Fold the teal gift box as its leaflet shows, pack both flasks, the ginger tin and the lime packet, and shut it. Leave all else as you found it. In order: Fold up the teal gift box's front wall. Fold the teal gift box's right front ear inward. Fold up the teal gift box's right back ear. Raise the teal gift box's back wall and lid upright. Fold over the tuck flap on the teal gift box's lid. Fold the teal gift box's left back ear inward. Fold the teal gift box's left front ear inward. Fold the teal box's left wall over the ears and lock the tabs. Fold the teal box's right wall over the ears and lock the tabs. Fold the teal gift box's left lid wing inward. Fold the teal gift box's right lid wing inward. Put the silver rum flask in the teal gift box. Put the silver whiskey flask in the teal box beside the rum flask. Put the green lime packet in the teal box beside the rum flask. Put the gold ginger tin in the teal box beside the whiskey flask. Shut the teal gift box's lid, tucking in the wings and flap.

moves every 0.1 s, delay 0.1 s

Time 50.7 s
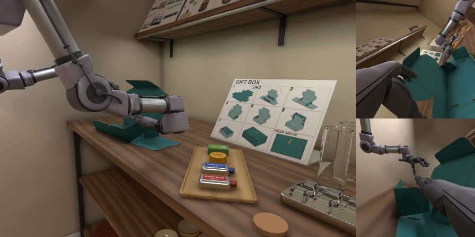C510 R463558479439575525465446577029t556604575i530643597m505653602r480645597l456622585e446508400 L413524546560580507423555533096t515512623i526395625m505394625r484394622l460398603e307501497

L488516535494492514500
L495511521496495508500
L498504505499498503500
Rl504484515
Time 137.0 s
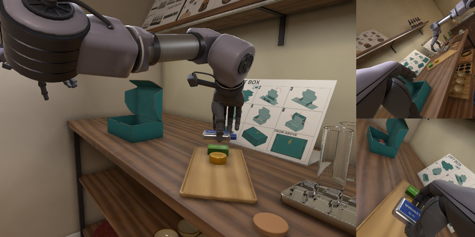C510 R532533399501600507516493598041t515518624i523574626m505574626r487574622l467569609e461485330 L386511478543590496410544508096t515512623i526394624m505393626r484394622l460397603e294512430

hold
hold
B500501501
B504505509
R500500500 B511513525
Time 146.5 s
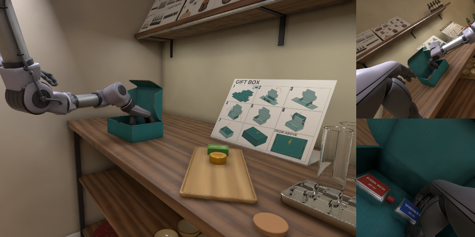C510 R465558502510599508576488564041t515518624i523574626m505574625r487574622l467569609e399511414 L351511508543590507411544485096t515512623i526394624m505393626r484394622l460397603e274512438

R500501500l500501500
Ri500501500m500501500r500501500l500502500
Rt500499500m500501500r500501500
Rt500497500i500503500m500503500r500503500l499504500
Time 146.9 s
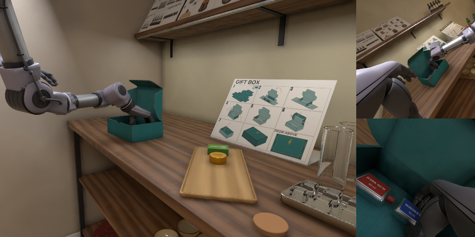C510 R465558502509599508576488564045t515516624i523576626m505576625r487576622l467570609e399511414 L351511508543590507411544485096t515512623i526394624m505393626r484394622l460397603e274512438

Rt500494500i501507500m500506500r499506500l498508500
Ri500505500m500505500l498509500
Rl498508500
R500498500t500497500l499504500
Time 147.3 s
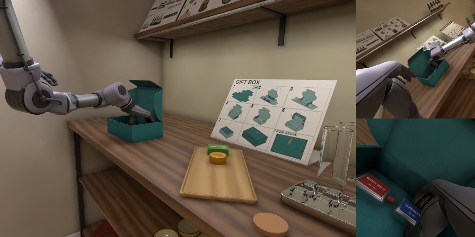C510 R465558502510599508576488564055t515512624i524582626m505581625r486581622l465579610e399511414 L351511508543590507411544485096t515512623i526394624m505393626r484394622l460397603e274512438

R500490500t500498500
R500478500t500501500
R500462500t500502500
R499452498
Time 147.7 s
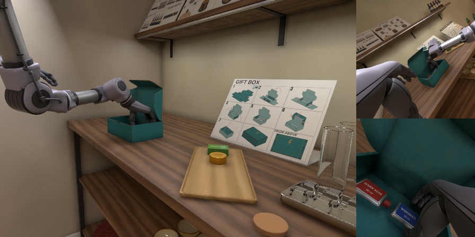C510 R465551502510599508576488564056t515511624i524582626m505582625r486582622l465582610e399511414 L351511508543590507411544485096t515512623i526394624m505393626r484394622l460397603e274512438

R494455485
R488466469t500501500
R483485456
R482495453
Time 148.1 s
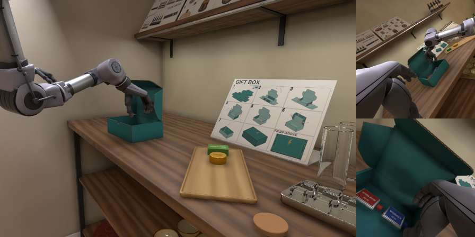C510 R461534493510599508576487564055t515512624i524582626m505582625r486582622l465582610e395512412 L351511508543590507411544485096t515512623i526394624m505393626r484394622l460397603e274512438

R489500470
R496501489
hold
hold
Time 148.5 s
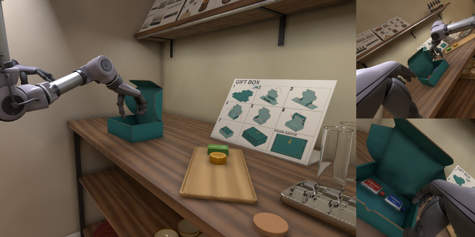C510 R457534483510599508576487564055t515512624i524582626m505582625r486582622l465582610e389514401 L351511508543590507411544485096t515512623i526394624m505393626r484394622l460397603e274512438

hold
hold
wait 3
R518501482500507501500t500498500i500502500m500502500r500503500l499503500
R537503464500514502500t500494500i501506500m500506500r499506500l499506500
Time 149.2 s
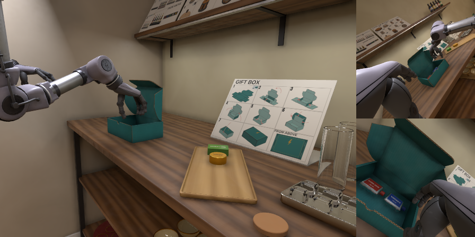C510 R457534483510599508576488564055t515512624i524582626m505582625r486582622l465582610e389514401 L351511508543590507411544485096t515512623i526394624m505393626r484394622l460397603e274512438

R549503458499517501500t500491500i501509500m500509500r499509500l498507499
R551502465499517501500t500489500i501510500m500510500r499510500l498507498
R554502473500517502500t500489500i501510500m500510500r499510500l498508497
R557503478499517502500t500489500i501510500m500511500r499510500l498509496
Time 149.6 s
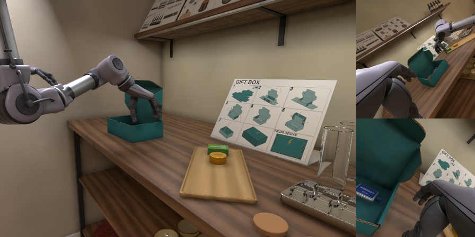C510 R476535468509599505589490545073t515503624i525591626m505591625r485591622l463588609e410514387 L351511508543590507411544485096t515512623i526394624m505393626r484394622l460397603e274512438

R559503479499518501500t500490499m500510500r499510500l498509496
R558503480499517501500i500505499
R559503480499517501500
R559503480499517501500
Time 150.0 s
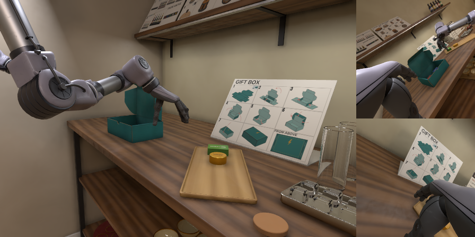C510 R500537458506600503597493521096t515490624i526602626m505603626r484604622l461599605e433507381 L351511508543590507411544485096t515512623i526394624m505393626r484394622l460397603e274512438

R559503480500517501500i500501500
R557503480500517501500
R557503481499517501500
R553503483499515500500
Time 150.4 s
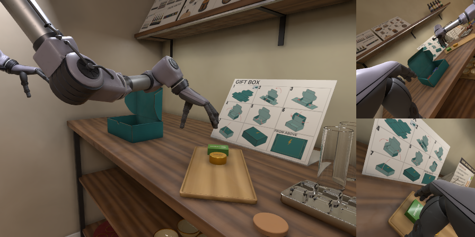C510 R526538448504600501600496495096t515489623i526604625m505604626r484605622l461600604e448498385 L351511508543590507411544485096t515512623i526394624m505393626r484394622l460397603e274512438

R532502489499509500500
R510502496
hold
R498501502500500499500
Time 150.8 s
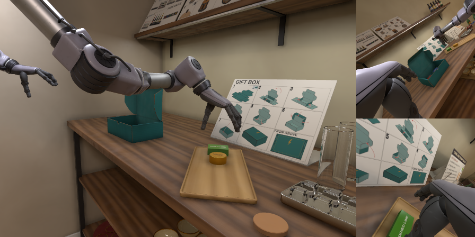C510 R541539443503600499598497481096t515489623i526604625m505604626r484605622l461600604e454493392 L351511508543590507411544485096t515512623i526394624m505393626r484394622l460397603e274512438

hold
hold
hold
hold
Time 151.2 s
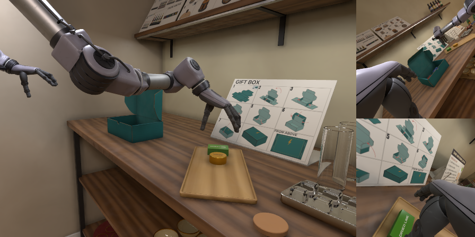C510 R541539443504600499598496481096t515489623i526604625m505604626r484605622l461600604e454493392 L351511508543590507411544485096t515512623i526394624m505393626r484394622l460397603e274512438

R500500500
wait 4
R500521499t500506501i500497501m500498500r500498500l500498501
R500540497500499500500t500510501i499494501m500494500r501494500l501495502
R499542498t500512501i499491500m500491500r501491500l502493503
R500529499t500511500i499491499m500490500r501490500l501493503
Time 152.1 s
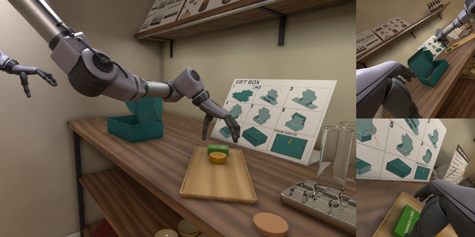C510 R540550443503600499598497481087t515497625i525598626m505600626r484600622l462596606e452495394 L351511508543590507411544485096t515512623i526394624m505393626r484394622l460397603e274512438

R501518500t500510500i499491499m500490500r501490500l501495502
R499512500t500504500i499491500m500489500r501490500l501494502
Rt500504500i499495500m500495500r500496500l502492501
R500502500t500507500i500497500m500500499r500496500
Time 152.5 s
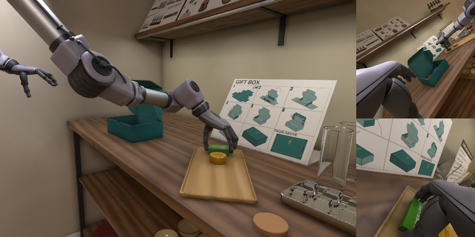C510 R541557443503600499598496481067t515505625i524588625m505588626r486588622l463588609e450496398 L351511508543590507411544485096t515512623i526394624m505393626r484394622l460397603e274512438

Rt501521498i500493500m500499499r500499500
Rt502533495i499486500m500494499r500498500
Rt503536493i499483499m500492499r500497500
R500499500t503535493i498480498m500489499
R500493500t502532494l500498500
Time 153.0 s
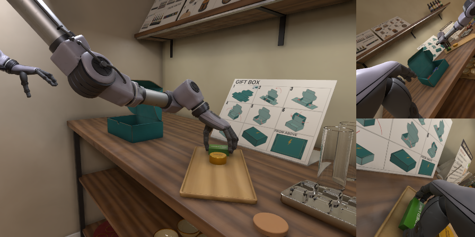C510 R541557443504600499598496481064t515509624i524588625m505588625r486589622l464583609e450496398 L351511508543590507411544485096t515512623i526394624m505393626r484394622l460397603e274512438

R500483500t502529495i499482499m500490499
R497464500500497500500t502526496i499485499m500492499
R490452502500493500500t502522498i499487500m500493500r500497500
R471462506500483500500t502519498i499489500m500494500
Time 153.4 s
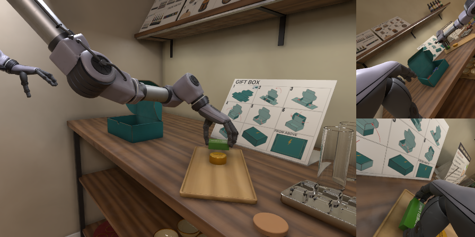C510 R540549443504600500598496483063t514510624i524587625m505588625r486588622l465582609e451496393 L351511508543590507411544485096t515512623i526394624m505393626r484394622l460397603e274512438

R451483510499473501500t502518498r500498500
R440494512499468501500
R438496513500467501500t502523497i499487499
R440496513501468501500t502526496i499485499m500492499r500497500
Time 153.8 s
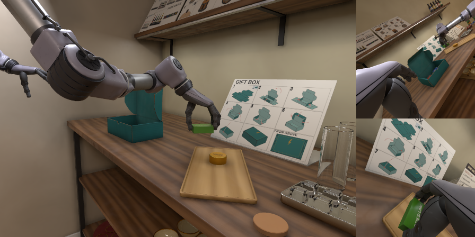C510 R522538447505600500598495518064t515509624i524588625m505588625r486588622l465582609e449496374 L351511508543590507411544485096t515512623i526394624m505393626r484394622l460397603e274512438

R441496513501468502500
R439496513500467502500
R439496514500466501500t502525497
R440496515500467501500
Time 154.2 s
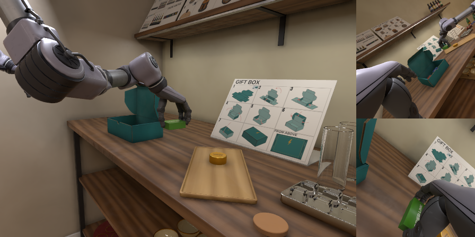C510 R500536452504600502583496556063t515509624i524588625m505588625r486588622l465582609e443495361 L351511508543590507411544485096t515512623i526394624m505393626r484394622l460397603e274512438

R442497518500468501500t502523498i499487500m500493500
R448498528501468501500t502522498m500494500
R454499538501467501500t502521498i499488500
R459499545501467501500t502524497i499486499m500493499
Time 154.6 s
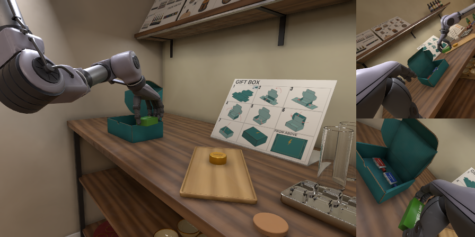C510 R472535461503600503542496591064t515509625i524588625m505588625r486588622l465582609e433502362 L351512508543590507411544485096t515512623i526394624m505393626r484394622l460397603e275512438

R460499547501468501500t502527496i499485499m500492499
R459499548501468501500t502528495i499484499
R461500547500468501500
R461500547500468501500t502527496
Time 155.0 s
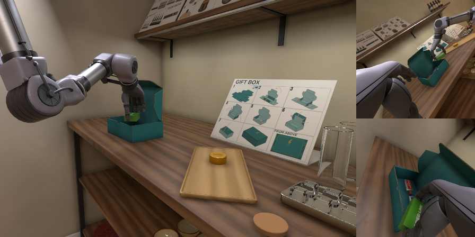C510 R454535481500600504495496600063t515509624i524588625m505588625r486588622l465582609e421511386 L351511508543590508411544485096t515512623i526394624m505393626r484394622l460397603e275512438

R463499548501468501500t502526496i499485499
R476500550501468500500t502524497i499486499m500493499
R490500551501470500500t501522498i499487500
R499498533500482500500t501521498i499488500m500494500
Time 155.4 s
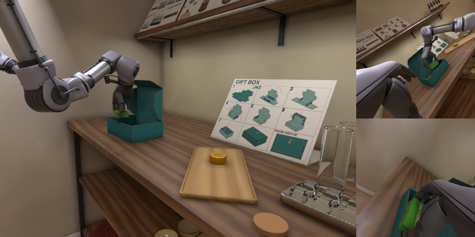C510 R439535502498600504449495586063t515509624i524588625m505588625r486588622l465582609e414509415 L351512508543590508411543485096t515512623i526394624m505393626r484394622l460397603e275512438

R501499511t501520498r500498500
R500501499t502523497
R500501499501500500500t502526496i499486499m500493499r500497500
Rt502527496i499485499m500492499r500497500
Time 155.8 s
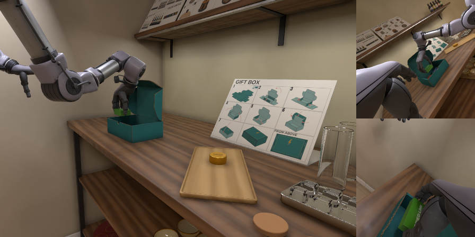C510 R439535510497600503436495576064t515509624i524588625m505588626r486588622l465582609e417504426 L351512508543590507411544485096t515512623i526394624m505393626r484394622l460397603e274512438

Rr500497500
Rr500497500
Rt502526496r500497500
hold
Rt502524497i499486499m500493499r500497500
Rr500497500
Rt502523497r500497500
Ri499487500
Rt502522498i499488500m500494500r500498500
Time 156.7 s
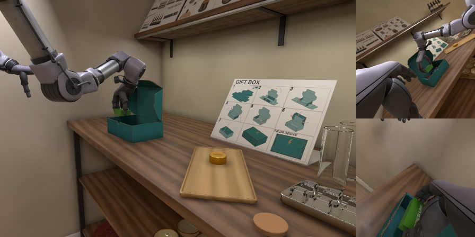C510 R439535510497600504435495576064t515509624i524587625m505588625r486588622l465582609e417504426 L351511508543590507411544485096t515512623i526394624m505393626r484394622l460397603e274512438

hold
hold
R500521500t502524497i499486499m500493499
R501541500t502526496i499485499m500492499r500497500
R500545499t502527496i499484499r500497500
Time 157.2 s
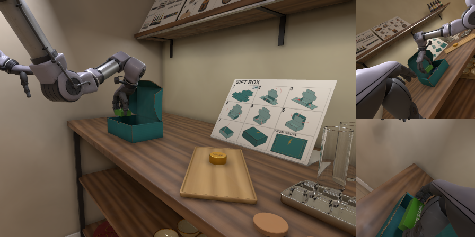C510 R440538510497600504435495576064t515509625i524588625m505588625r486588622l465582609e417505425 L351511508543590507411544485096t515512623i526394624m505393626r484394622l460397603e274512438

R500537499i499485499r500497500
R500527500r500497500
R500519500
R500511500t502526496r500497500
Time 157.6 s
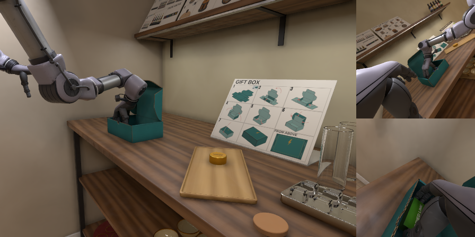C510 R440555510497600504435495576063t515509625i524588625m505588625r486588622l465582609e416505424 L351511508543590507411544485096t515512623i526394624m505393626r484394622l460397603e274512438

R500506500
hold
Rt502525497i499486500r499497500
hold
